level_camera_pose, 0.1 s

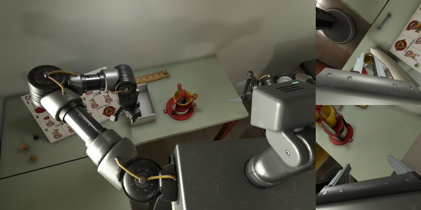R 458 992 658, -56 79 27, 44 0 90, 108. L -103 882 436, -1 100 0, -63 0 78, 25. Base. Camera 1128, 2 87 50, 100 -2 0
R614748415444579527544500590108 L474720359499600500437500578025 B500500500

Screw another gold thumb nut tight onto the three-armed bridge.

L489718371500600500426500567016
